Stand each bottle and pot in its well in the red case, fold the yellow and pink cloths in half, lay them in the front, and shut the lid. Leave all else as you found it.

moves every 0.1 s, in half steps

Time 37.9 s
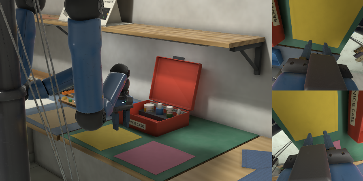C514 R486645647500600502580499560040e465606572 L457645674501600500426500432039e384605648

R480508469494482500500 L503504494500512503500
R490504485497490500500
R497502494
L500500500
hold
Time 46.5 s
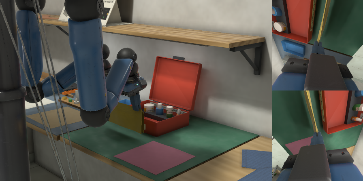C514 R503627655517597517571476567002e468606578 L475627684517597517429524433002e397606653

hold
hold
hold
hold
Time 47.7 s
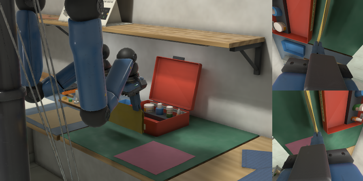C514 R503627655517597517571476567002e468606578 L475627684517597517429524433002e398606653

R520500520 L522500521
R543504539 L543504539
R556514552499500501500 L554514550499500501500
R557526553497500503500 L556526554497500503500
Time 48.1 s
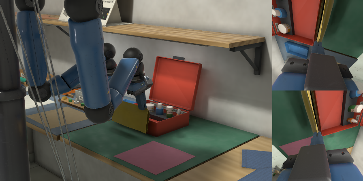C514 R511628662517597516571477567002e472604586 L483628691517597516429523433002e406606656

R553534549496502504500 L553534552497500503500
R547540543496500504500 L549540545497500503500
R544544540496500504500 L543544542496500504500
R542546540496500504500 L540546539496500504500
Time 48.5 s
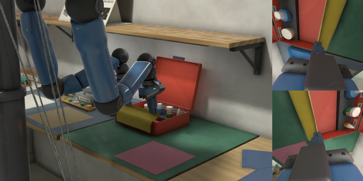C514 R522637672513598512572482567002e479600596 L494637702513598513429519433002e418605662

R539544538497500503500 L537544536496500504500
R534540533497500503500 L534540533497500503500
R532536528 L532534531499500501500
R530532526499500501500 L529530528499500501500
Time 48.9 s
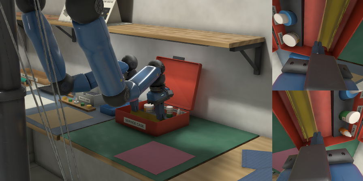C514 R530646680510599510572486568002e485595604 L502646709510599510428515432002e426602667

R529530528499500501500 L529530528499500501500
R529530528499500501500 L529530528499500501500
R527528524 L526528525499500501500
R523522519499500501500 L522522521
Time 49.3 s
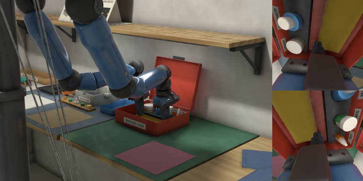C514 R536653686509599509572487568002e490589612 L508653715509599509428513432002e433599672

R511512511 L511512511
R503502503 L503502503500500500500
hold
hold
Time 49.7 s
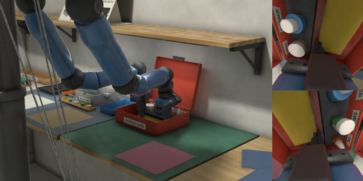C514 R538655687509599508573488568002e492587614 L510654717509599509428512432002e435598673

hold
hold
hold
R500502500
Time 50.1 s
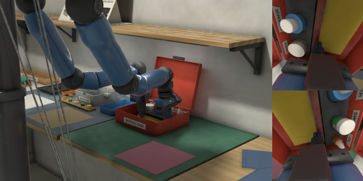C514 R538655687509599508573488568002e492587614 L510654717509599509428512432002e435598673

hold
hold
R500500500500500500514 L500500500500500500514
hold
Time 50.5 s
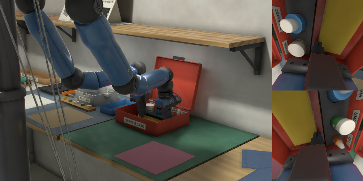C514 R538655687509599508573488568002e492587614 L510654717509599508428512432002e435598673

hold
hold
hold
hold
R499496499 L499496499
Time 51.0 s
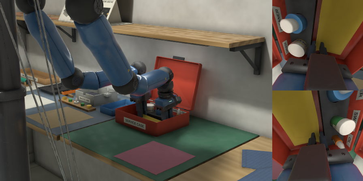C514 R538655687509599508573488568016e492587614 L510654717509599509428512432016e435598673

R496474496 L496474496
R490450490501500499500 L490450490501500499500
R480432480504500496500 L478432479504500496500
R470428468506500494524 L468428467506500494524
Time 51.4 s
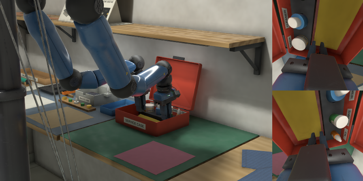C514 R536648686509599509572487568016e489591610 L508647715510599509428514432016e432599671

R467434448506500494500 L467434448506500494500
R469448428506500494500 L471448430504500496500
R483476411501500499500 L485478413
R499502401496500504500 L499502401497500503500
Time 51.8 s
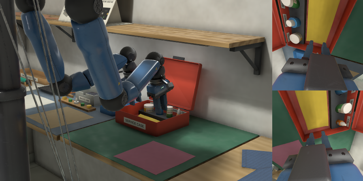C514 R529635671514598514572481567034e482599597 L502634700514598513429519433038e424603664

R507516398494500506500 L506514397494498506500
R507518398494498506500 L507516398494498506500
R506516397493498504500 L506516397494500506500
R504514395493500504500 L504514395494500506500
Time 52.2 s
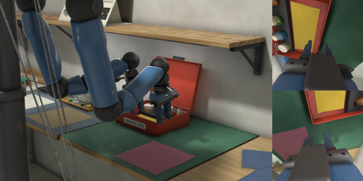C514 R531638648510599510572486568040e477604583 L503638677510599510429514432040e422604658

R504514395494500506500 L504514395494500506500
R504514398494500506500 L506516397494500506500
R506516400494500506500 L507516398493500504500
R507516398493500504500 L507514398493500504500
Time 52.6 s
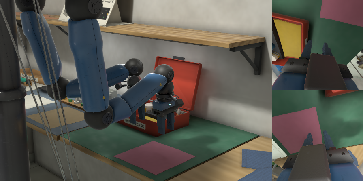C514 R532641625505600506572492569040e470606572 L504641654506600506428509431040e424604653

R507514398493500504500 L504514398494500506500
R506514400493500504500 L504514398494500506500
R504514404496498504500 L504512404493500504500
R504514412496498504500 L504512412493500504500
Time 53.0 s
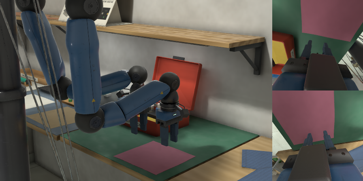C514 R533645603501600503572497570040e464606566 L505644632502600503428503431040e428602648

R505510432494500503500 L505510432
R504506453 L504506453497500503500
R501502476497500500500 L503502477
L500500494
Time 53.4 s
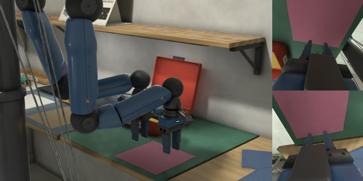C514 R534646592500600501572499570040e461606565 L506646621499600501428500430040e431601645

hold
hold
hold
hold
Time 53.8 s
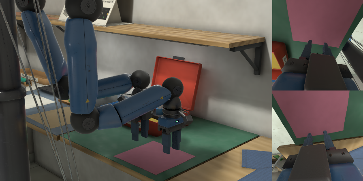C514 R534646592500600500572500570040e461606565 L506646621500600500428500430040e431601645

R501526501 L500526500499498499500
R501548501 L499548501
R499548501 L499548501
R499536501 L500536500
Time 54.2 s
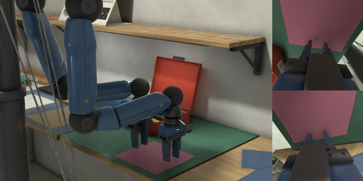C514 R534655593500600500572500570040e460606565 L506654622500600500429500430040e430601645

R500528500 L500528500
R500520500 L500522500
R500512500 L500512500
hold
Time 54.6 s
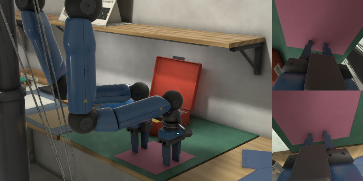C514 R534658593500600500572500570040e459606565 L506658622500600500429500430040e429601645

R500506500500500503490 L500504500500500500490
R500506500500500503490 L500504500500500500490
R500506500500500500490 L500504500500500500490
hold
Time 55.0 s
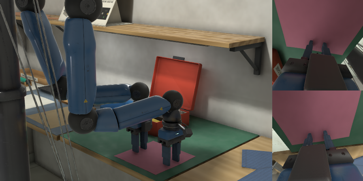C514 R534658593500600500572500570038e459606565 L506658621501600500429500430031e429601645

L500504500500500500490
R500506500501500501490 L500504500500500500490
R500506500501500501490 L500504500500500500490
R500506500500500500490 L500504500500500500490
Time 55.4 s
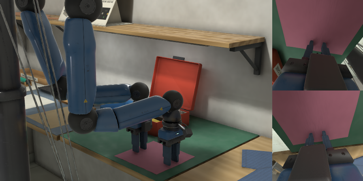C514 R534658593500600500572500570032e459606565 L506658621501600500429500430030e429601645

hold
R500506500500500500490 L501504501500500500490
R500506500501500501490 L501504501500500500490
R500506500501500501492 L500504503500500500493
